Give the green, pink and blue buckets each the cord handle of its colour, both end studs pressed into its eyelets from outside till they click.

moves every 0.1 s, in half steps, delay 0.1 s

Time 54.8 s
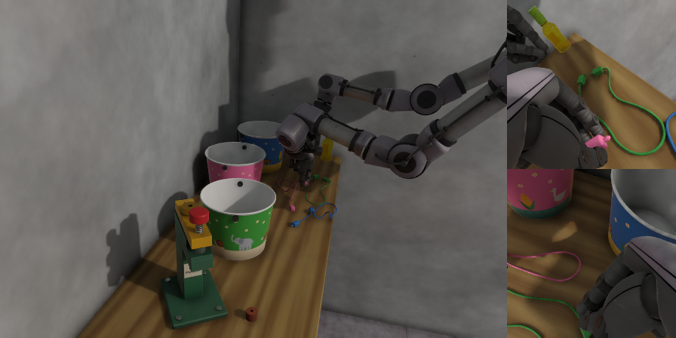C524 R558627578525585453411540524000t513540624i521549625m505550624r489541561l473538555e636574553 L544635540502600501460501408008t514466624i521442626m505441625r489460560l473462555e599589481

Ri500502500 L473436541506500507500r500499497l500499498
Ri500502500 L485464524
Ri500502500 L494486510
Ri500502500 L499496502r500499499l500499498
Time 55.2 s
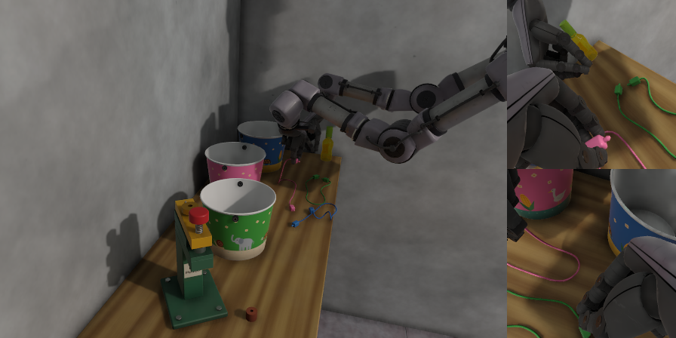C524 R558627578525585453411540524000t513540624i521549625m505550624r489541561l473538555e636574553 L538624548498600504460503408008t514466624i521442626m505441625r488459557l473462553e595584485

Ri500502500 L498498500500500502500
Ri500502500
Ri500502500 Lr500499499l500499499
Ri500502500
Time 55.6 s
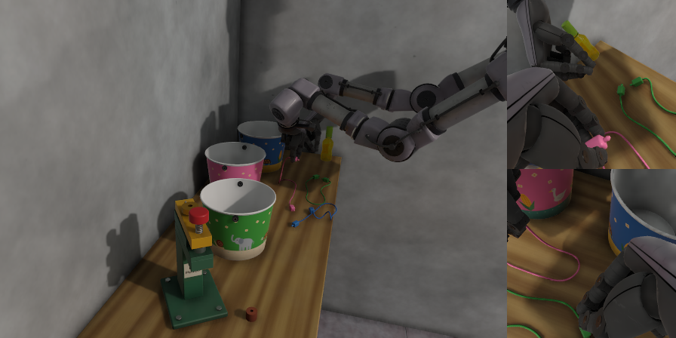C524 R558627578525585453411540524000t513540624i521549625m505550624r489541561l473538555e636573553 L538624548498600504460503408008t514466624i521442626m505441625r488458556l472461551e595584486

Ri500502500 B498502505
Ri500502500 B494506518
Ri500502500 B489511534
Ri500502500 B484517548
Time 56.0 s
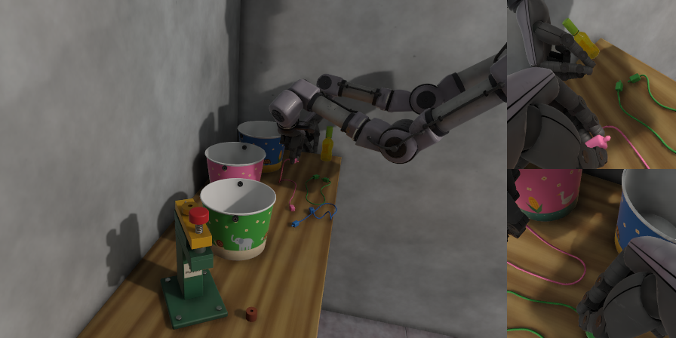C524 R554627569528585455410540520000t513540624i521549625m505550624r489541561l473538555e633573548 L536624539497600504465503406008t514466624i521442626m505441625r488457556l472460551e596584479

Ri500502500 B480521560
Ri500502500 L501502496 B477523568
Ri500502500 B475524571
Ri500502500 B475524570
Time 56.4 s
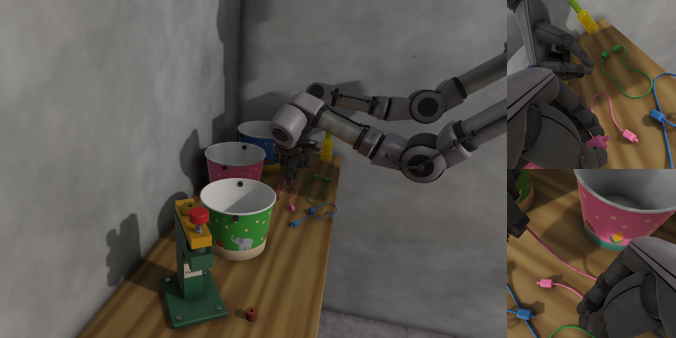C524 R543627530536585461408540502000t513540624i521549625m505550624r489541561l473538555e624573525 L531624496497600503484503401008t514466624i521442626m505441625r488457556l472460551e602584449

Ri500502500 B477522567
B481519558
B485516547
Rt500503499 B489511533
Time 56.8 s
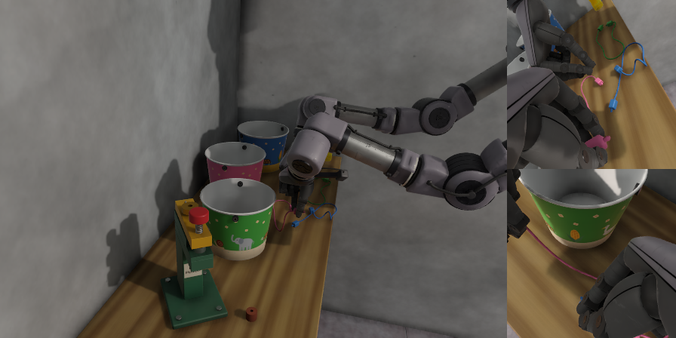C524 R540627493542585468409540486000t513540624i521549625m505550624r489541561l473538555e621573503 L534624458496600503501503400008t514466624i521442626m505441625r488457556l472460551e612584424

B494506517
hold
hold
hold
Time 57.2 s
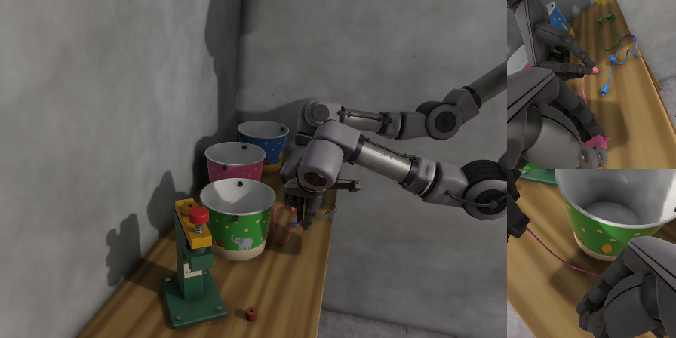C524 R540627487543585469410540483000t513540624i521549625m505550624r489541561l473538555e621573499 L535624452496600503504503400008t514466624i521442626m505441625r488457556l472460551e614584420

hold
hold
hold
R500500502i500505501
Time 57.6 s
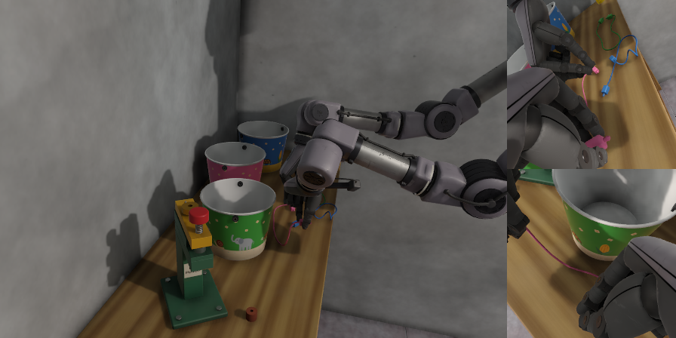C524 R540627487543585469410540483000t513540624i521549625m505550624r489541561l473538555e621574499 L535624452496600503504503400008t514466624i521442626m505441625r488457556l472460551e614584420

R500504508503498503500t501501499i500505500m500501500
R499510521506496507500t500493500i501512502m500508501r500500502l500500502
R497524550510494518500t500485501i502516501m500513501r500499505l500499504
R496536577515490529500t500485501i502517501m500515501
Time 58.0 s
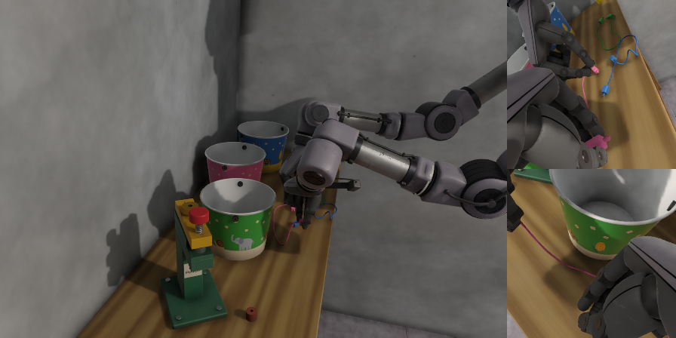C524 R539629492538589473408534482010t513534624i522561627m505557625r489540563l473538557e622576500 L535624452496600502504503400008t514466624i521442626m505441625r488457556l472460551e614584420

R498546595519486537500i501509499
R496548597519484539500t501497500i500503499
R495546594517486537500
R496542585515488536500i500499500
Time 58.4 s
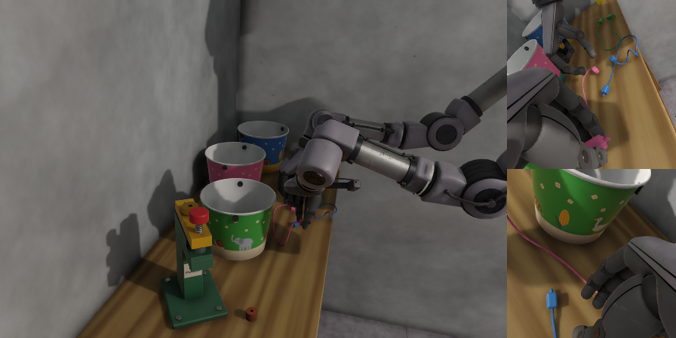C524 R537639513515598488404511475028t514525624i522569626m505567626r489540566l473537559e630585508 L535624452496600503504503400008t514466624i521442626m505441625r488457556l472460551e614584420

R497532564510492526500
R498516533505496513500t500501500
R499508513503498505500i500499499
Rt501501500
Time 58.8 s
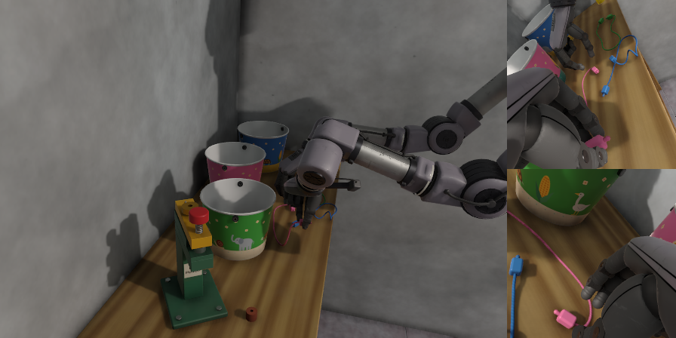C524 R535644522502600493404500471028t514525624i522568626m505567626r489540566l473537559e634589513 L535624452496600503504503400008t514466624i521442626m505441625r488457556l472460551e614584420

hold
hold
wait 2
R498498500
hold
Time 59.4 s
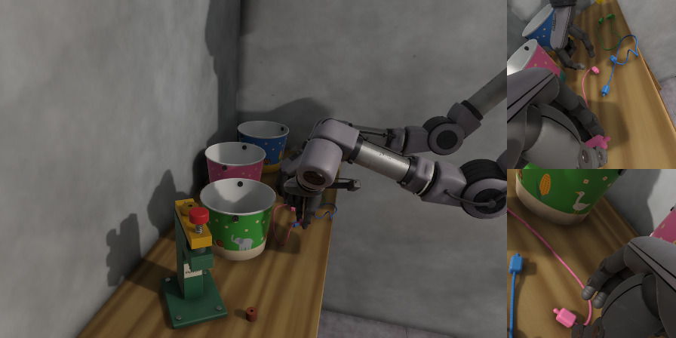C524 R535644522502600494404500471027t515526624i522568625m505567626r489540566l473537559e634589513 L535624452496600502504503400008t514466624i521442626m505441625r488457556l472460551e614584420

hold
hold
R501506496
R502514491
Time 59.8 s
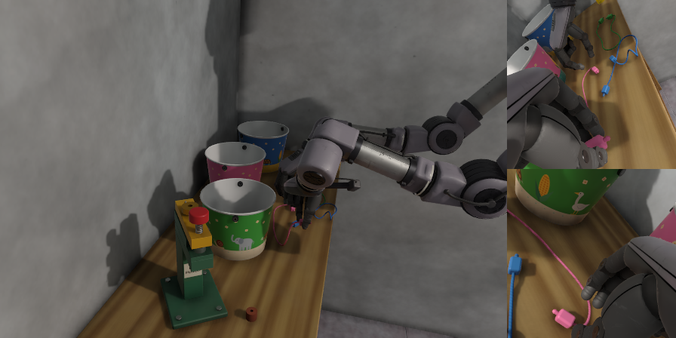C524 R535644522502600494404500471027t515526624i522568625m505567626r489540566l473537559e634589513 L535624452496600503504503400008t514466624i521442626m505441625r488457556l472460551e614584420

R503526487
R503532485
R504532489
R501526496
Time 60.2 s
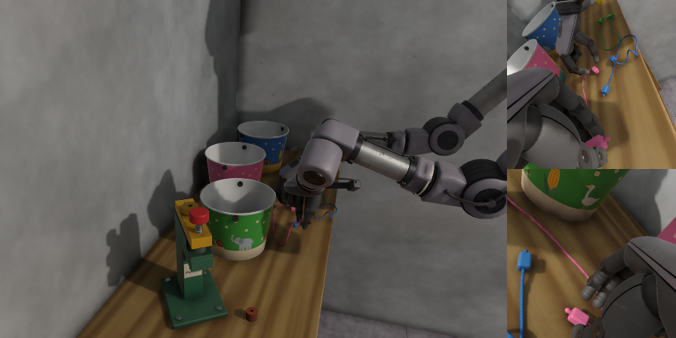C524 R536650519502600494404500471027t515526624i522568625m505567626r489540566l473537559e634589512 L535624452496600502504503400008t514466624i521442626m505441625r488457556l472460551e614584420

R500516500
R500508502
hold
R500502500
hold
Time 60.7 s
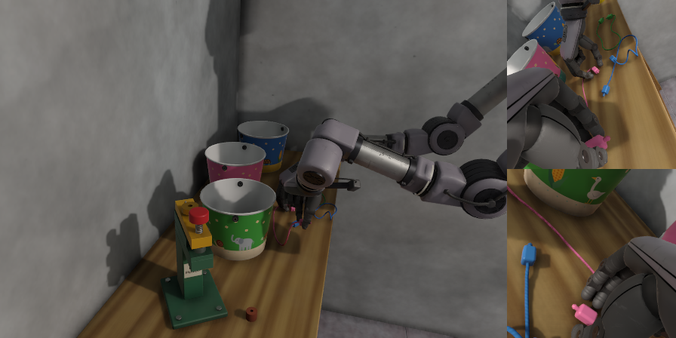C524 R536652519502600494404500471026t515526624i522568625m505567625r489540566l473537559e634589512 L535624452496600502504503400008t514466624i521442626m505441625r488457556l472460551e614584420

hold
Rt500501500i500499500m500499500
Rt500505500i500496500m500495500
hold
Rt500504500i500496500m500495500
Rt500504500i500496500m500495500
Rt500504500i500496500m500495500
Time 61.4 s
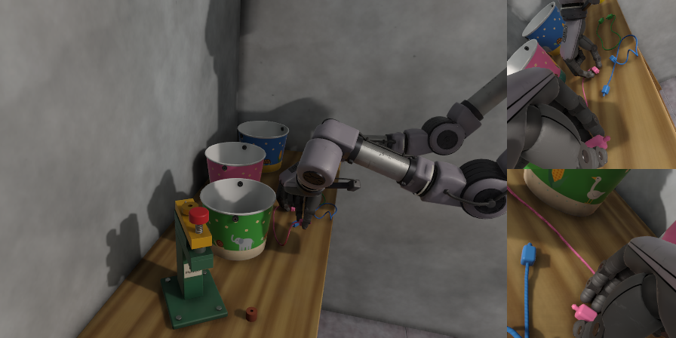C524 R536653519502600494404500471017t515530624i522564625m505562625r489540566l473537559e634589512 L535624452496600502504503400008t514466624i521442626m505441625r488457556l472460551e614584420

Rt500504500i500496500m500495500
Rt500499500i500496500m500500501
Rt500504499i500499500m500499499
Rt501512496i500496498m500495497r500500498l500500499
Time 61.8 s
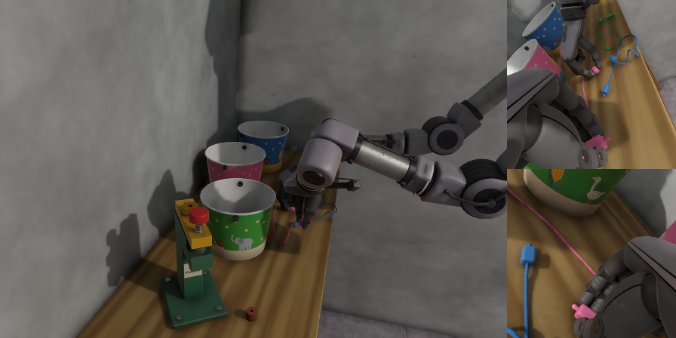C524 R536652519502600494404500471012t515532625i522560626m505558626r489540566l473537559e634589512 L535624452496600502504503400008t514466624i521442626m505441625r488457556l472460551e614584420

Rt502520493i499493497m500491496r500500497l500500497
Rt502521492i499491496m500490495r500500497
Ri499490497m500490496r500500497l500500497 Lt504478491i499512495m500510495
R500496500r500500497l500500498 L498496500500494498500
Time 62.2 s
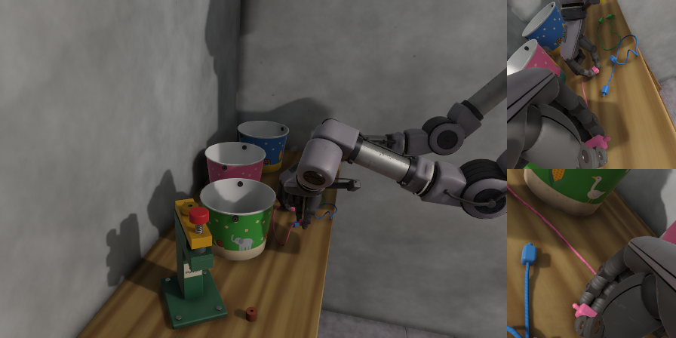C524 R536653519502600494404500471009t515535624i522559625m505558625r489540563l473537556e634589512 L535624452496600502504503400008t514466624i521442626m505441625r488457556l472460551e614584420

R500486500500502500500t502519493r500500497l500500498 L493490497501486498500
R500462498498504500500i499490496m500490495r500501497l500501498 L485478495503470493500
R501438496498506500500 L477468491502454489500t502480492i499513495
R500414492496510501500r500501498l500501498 L471458490503444487500
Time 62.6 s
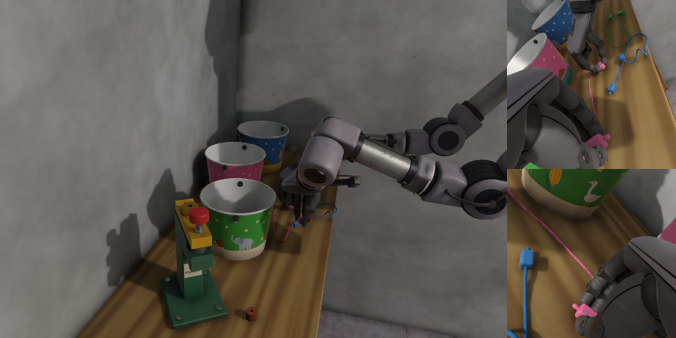C524 R536647519502600493404500473009t515535624i522559625m505557625r488541559l473538554e635590511 L533621451499600503520503402008t515465624i521442626m505441625r488457556l472460551e614584420

R502402489494516499500 L471456490505440488500
R501398487492520500500r500501498l500501498 L473456490507440488500
R501406487494518499500 L475462491508446490500
R502434489496512499500 L482474494505462495500
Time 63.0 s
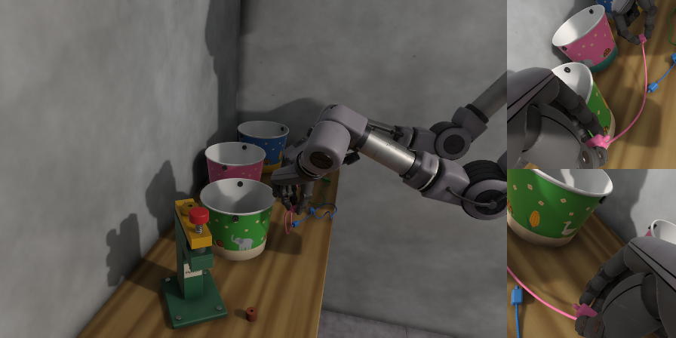C524 R536629517500599489401499483009t515535624i522559625m505557625r488541557l473539552e637591508 L528612449505600508555503417008t515465624i521442626m505441625r488457556l472460551e614584420

R501464494498506500500 L491486496503480497500
L498496499501492498500
R500498500
hold
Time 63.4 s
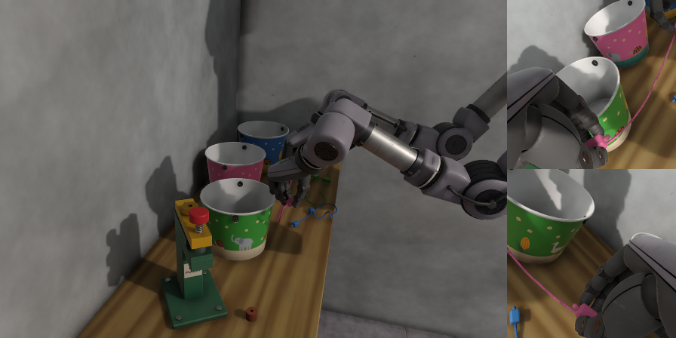C524 R537620515500599487401498489009t515535624i522559625m505557625r488542556l472539551e636590505 L525609448507599512570504429008t515465624i521442626m505441625r488457556l472460551e614584421

hold
L500500500
hold
Rt503524490i499488495m500488494r500501500l500501500
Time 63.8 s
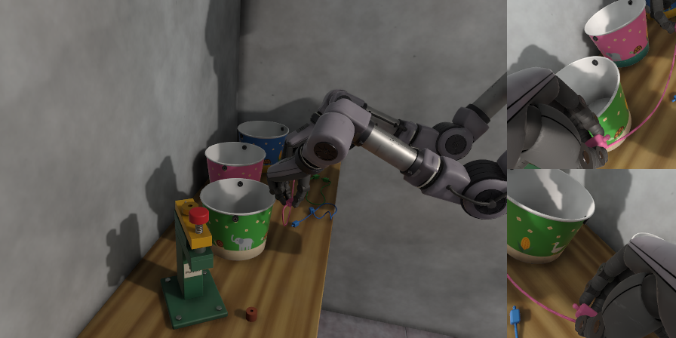C524 R537620515500599487401498489009t515535624i522559625m505557625r488542556l472539551e636590505 L525609448507599512570504429008t515465624i521442626m505441625r488457556l472460551e614584421

Rt504532485i499484493m500484491
Rt504533484
Ri499483493m500483491
hold
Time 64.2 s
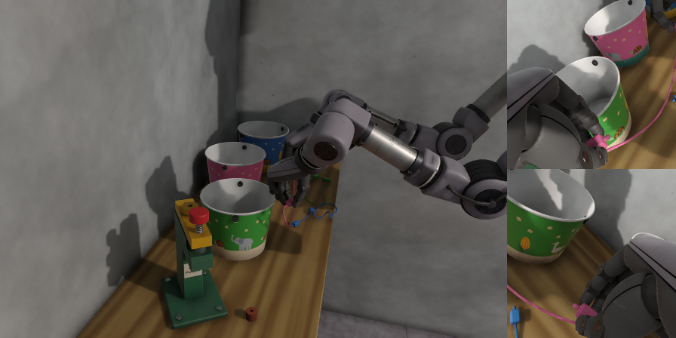C524 R537620515500599487401498489008t515535624i521559625m505557625r488543556l472540551e636590505 L525609448507599512570504429008t515465624i521442626m505441625r488457556l472460551e614584421

hold
hold
hold
hold
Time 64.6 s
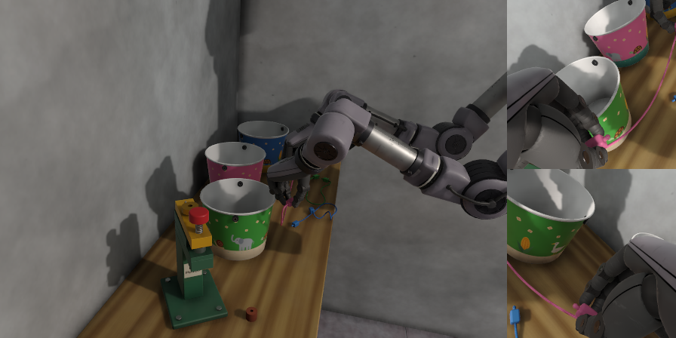C524 R537620515500599487401498489008t515535624i522559625m505557625r488543556l472540551e636590505 L525609448507599512570504429008t515465624i521442626m505441625r488457556l472460551e614584421

hold
B505494496
B515485488
B526474479
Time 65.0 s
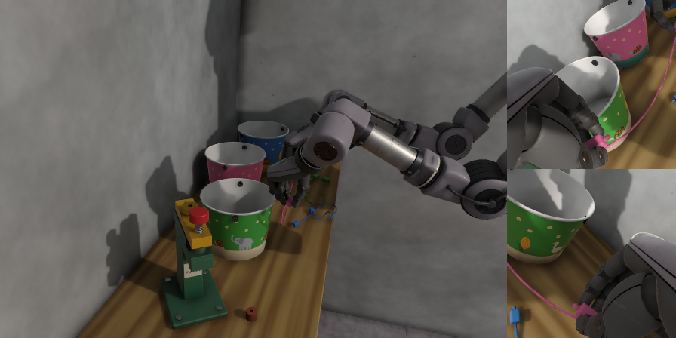C524 R537620517500599487401498489008t515535624i522559625m505557625r488543556l472540551e635590509 L525609450507599511569503428008t515465624i521442626m505441625r488457556l472460551e612584425

R494494510 B534465473
B538459469
Lt501480493 B539458469
B536462471
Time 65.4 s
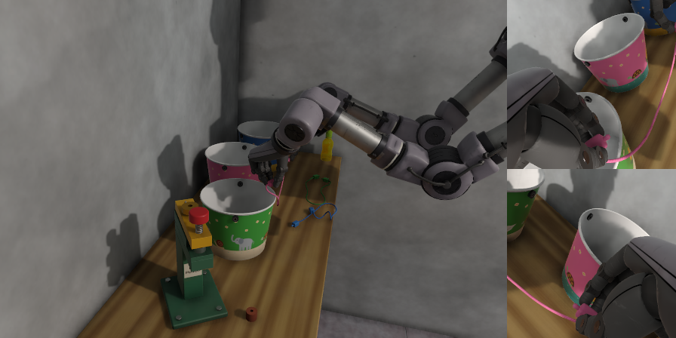C524 R531620543499599487400498496008t515535624i522559625m505557625r488543556l472540551e629590525 L514609477508599511564504423008t515465624i521442626m505441625r488457556l472460551e601584443

B528470477
B519480484
B507492494
hold
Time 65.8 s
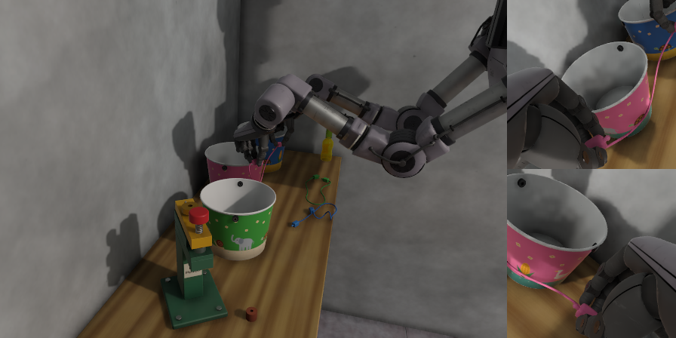C524 R527620571498599488400498504008t515535624i522559625m505557625r488543556l472540551e624590546 L506609507509599511558504419008t514465624i521442626m505441625r488457556l472460551e589584465

hold
hold
R499498502500502500500
hold
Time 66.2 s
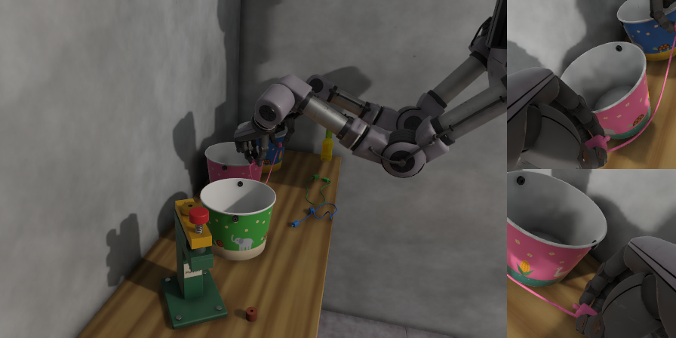C524 R527620570498599487400498504008t515535624i522559625m505557625r488543556l472540551e624590545 L506609505509599511559504419008t514465624i521442626m505441625r488457556l472460551e590584465

hold
hold
R500500502
hold
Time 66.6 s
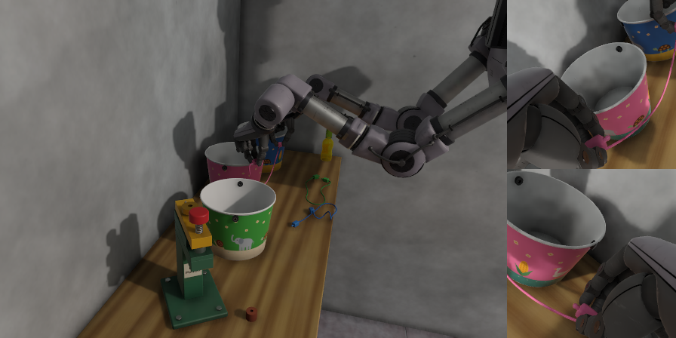C524 R527620570498599487400498504008t515535624i522559625m505557625r488543556l472540551e624590545 L506609505509599511558504419008t514465624i521442626m505441625r488457556l472460551e590584465

hold
hold
hold
hold
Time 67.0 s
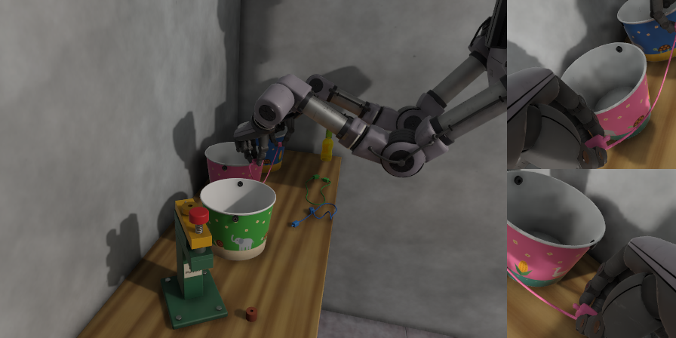C524 R527620570498599487400498504008t515535624i521559625m505557625r488543556l472540551e624590545 L506609505509599511558504419008t514465624i521442626m505441625r488457556l472460551e590584465

hold
hold
hold
hold
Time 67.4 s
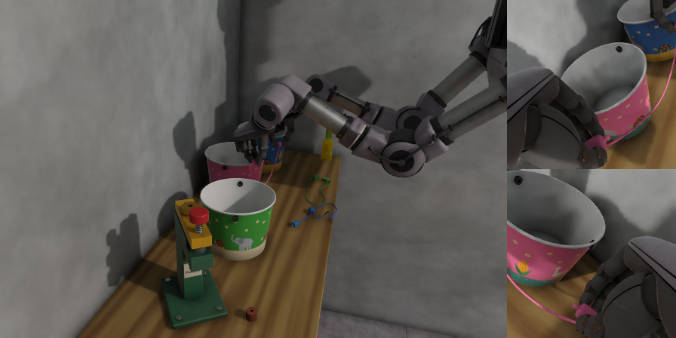C524 R527620570498599487400498504008t515535624i522559625m505557625r488543556l472540551e624590545 L506609505509599511558504419008t514465624i521442626m505441625r488457556l472460551e590584465

hold
hold
hold
hold
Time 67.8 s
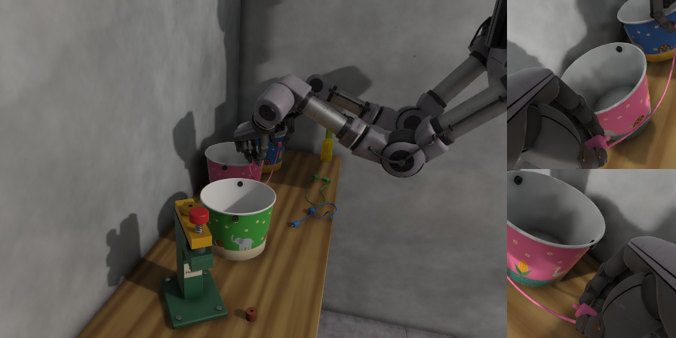C524 R527620570498599487400498504008t515535624i521559625m505557625r488543556l472540551e624590545 L506609505509599511558504419008t514465624i521442626m505441625r488457556l472460551e590584465

hold
hold
hold
R494500499 L496502501500496500500t504475491i499514495m500512494
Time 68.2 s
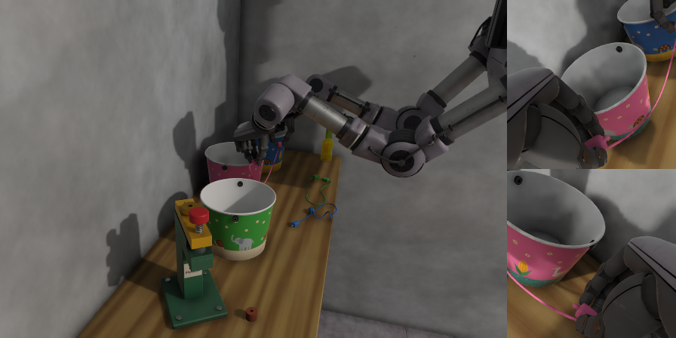C524 R527620570498599487400498504008t515535624i522559625m505557625r488543556l472540551e624590545 L506609505509599511558504419008t514465624i521442626m505441625r488457556l472460551e590584465

R488500501500502500500 L488504503500488500500t505467484i498519492m500516491
R472500503498508500500 L471510509498474500500t505466484m500517491
R456502506498512499500 L456514513498460499500t505466483i498521491m500518490
R445502509500516498500 L444518517498452499500
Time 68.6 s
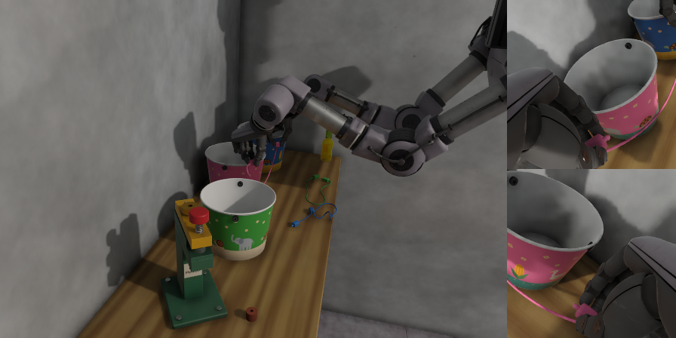C524 R523620570498599486400499508008t515535624i522559625m505557625r488543556l472540551e620587546 L502611506508599511569503428007t515465624i521442626m505442625r488457556l472460551e589582467

R440500508500520500500 L439522521496448501500
R440502506502524500500 L440530523496446501500
R442502506502524500500 L446532523496446501500
R441504504502524500500 L452532522496448499500
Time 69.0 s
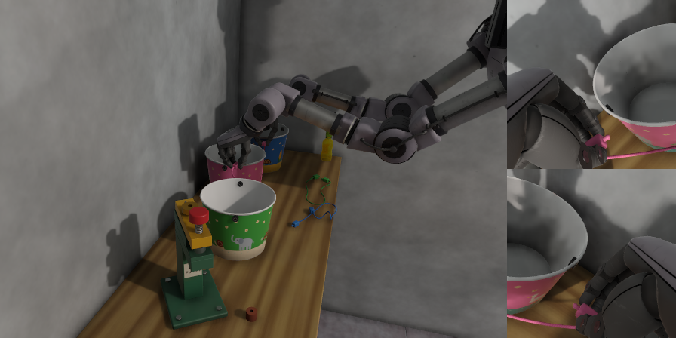C524 R512621572497599487402500521008t515535624i521559625m505557625r488543556l472540551e613580547 L491615509505599511589500454007t515464624i521442626m505442625r488457556l472460551e587577472

R448504504500522500500 L460532522496454499500
R466502502500514502500 L473522515496468501500
R482502500500508502500 L488514509499482502500
R493502497t505532485 L497506503500492502500
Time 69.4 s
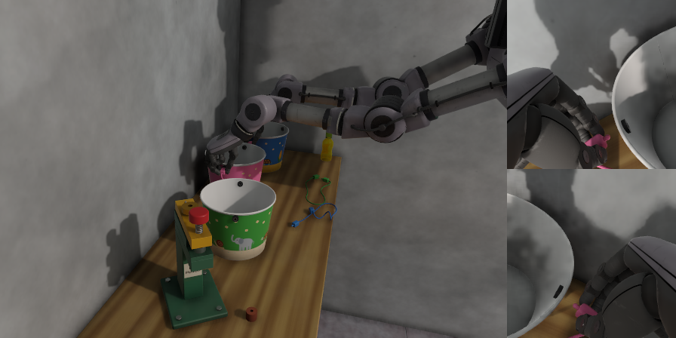C524 R501621572495599487406500535008t515535624i522559625m505557625r488543556l472540551e604567548 L482621513503599510599499485007t515464624i521442626m505442625r488457556l472460551e581566478

hold
hold
hold
hold
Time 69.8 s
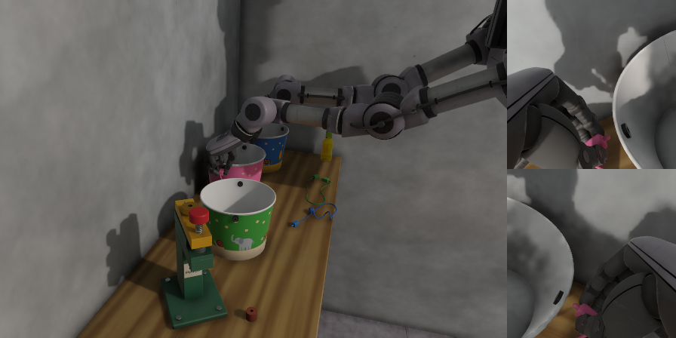C524 R501621572495599488407500536008t515535624i522559625m505557625r488543556l472540551e604567548 L482622513502599510599499487007t515464624i521442626m505442625r488457556l472460551e581566478

hold
R500500498 L501500504
R497500495502500500500 L501500506500502500500
R495502489 L502500510502504500500
R494500485 L505500513504504499500
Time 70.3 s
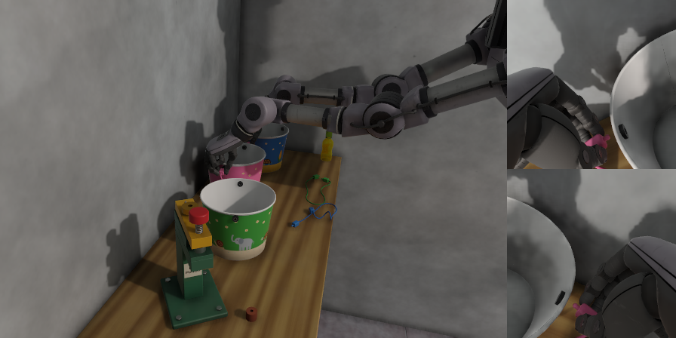C524 R500621571495599488407500536008t515535624i522559625m505557625r488543556l472540551e603567547 L482622514502599510599499486007t515464624i521442626m505442625r488457556l472460551e581566478

R496500484 L506500515
R497500486 L506500515502502500500
R495500489 L505500511
R495500489 L504500509500500502500
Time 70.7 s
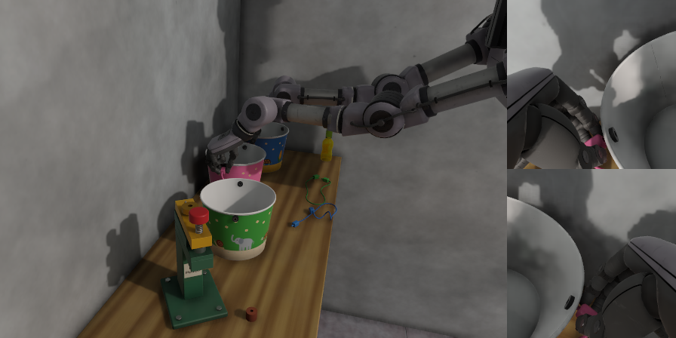C524 R500622569495599489407500536008t515535624i521559625m505557625r488543556l472540551e603566546 L483622517503599512599499484007t514464624i521442626m505441625r488457556l472460551e581565479

R494498491496498493500 L506500509506502515500
R494498491495496489500 L508500508510504524500
R496498493501494504500 L508502508505506513500
R502502489506494523500 L502500510499506494500
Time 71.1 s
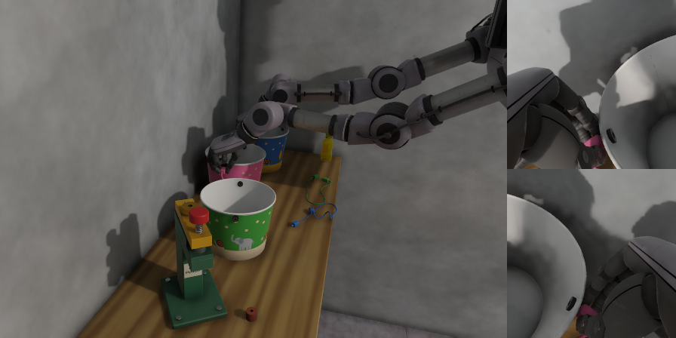C524 R499621569498599488406502534008t515535624i521559625m505557625r488543556l472540551e601562547 L483622517492599514598510482007t513464624i521442626m505441625r488457556l472460551e587573478

R505504486509494531500 L498500509493506479500
R505502486510494533500 L496500511492506473500
R502502489504494518500 L500498510496504484500
R498502490496494493500 L506498509504504507500
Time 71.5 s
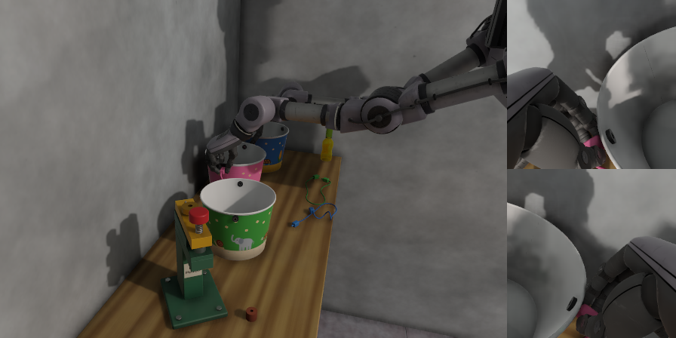C524 R500622568480598494406483530008t515535624i521559625m505557625r488543556l472540551e610576543 L482622517506599510598496479007t513465624i521443626m505441625r488457556l472460551e578561479

R490498494490496476500 L510502508510506524500
R490498494489496472500 L510502508511506528500
R492498494489494472500 L510502506511504528500
R496498491495496489500 L506502507505502511500t508466484
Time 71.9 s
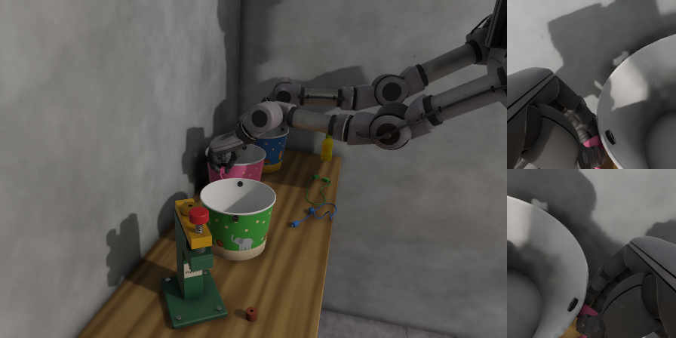C524 R499622568499599488404502527008t515535624i521559625m505557625r488543556l472540551e600561548 L483622517488598516596516476007t513465624i521443626m505441625r488457556l472460551e588575477

R502500491503498512500 L500500510497502488500
R507506486508498527500 L496498511494502473500
R505502486510500533500 L496498511490500467500
R504500489508500525500 L498498511492500473500
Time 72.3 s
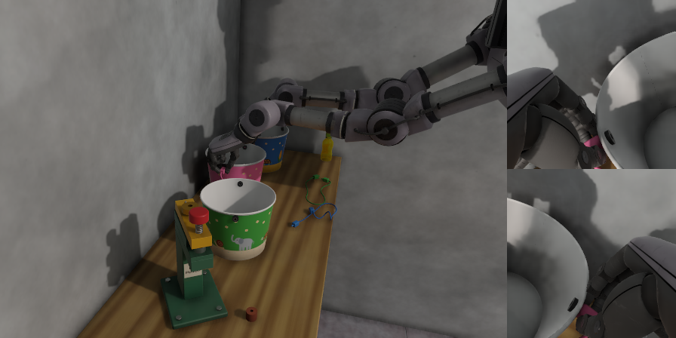C524 R499622568484598492405487527008t515535624i521559625m505557625r488543556l472540551e608573544 L483622518503599511597500475007t513465624i521443626m505441625r488457556l472460551e580564478

R498500490498498500500 L504498509501500498500
R492500492491498481500 L510500506509500519500
R494498493494500483500 L514502507506500517500t508466483
L508500508504500507500
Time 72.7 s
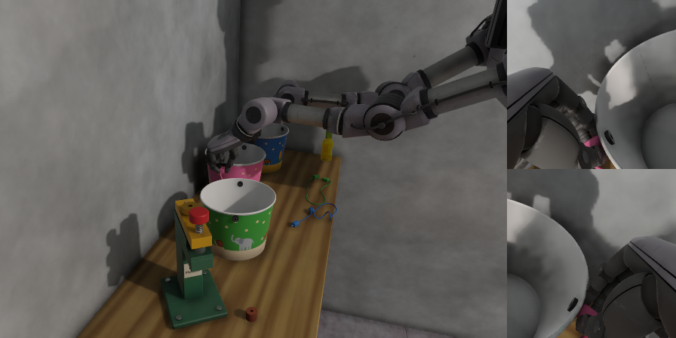C524 R499621568489599491404492527008t515535624i521559625m505557625r488543556l472540551e605570545 L483622518498599513597505475007t514465624i521443626m505441625r488457556l472460551e583569478

R498500490498498499500t507532485m500482490
R498500490
hold
hold
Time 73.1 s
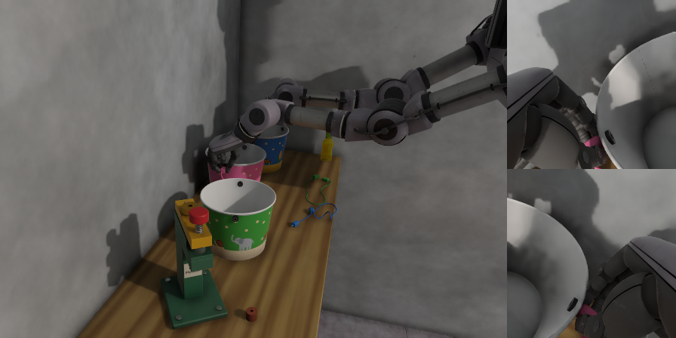C524 R499621568490599490404493527008t516535624i521559625m505557625r488543556l472540551e605569545 L483622518497599513597506476007t514465624i521443626m505441625r488457556l472460551e584570478

R499500494 L501500504
R501500498 L500500500
R502500501 L500500498
R503500505 L499500496
R501500506 L499500496
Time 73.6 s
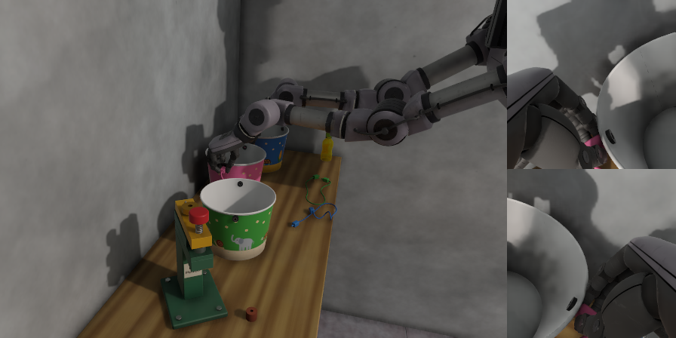C524 R499621568490599490404493527008t517535624i521559625m505556625r488543556l472540551e605570546 L483622518497599514597506475007t515465624i521443626m505442625r488457556l472460551e584570478

hold
Rt503532485m500484491
hold
Rt502525490i499486495m500488494 Lt504473489i499516494m500513494
Rt501509497i500495498m500496498 Lt501491497i500506498m500504498
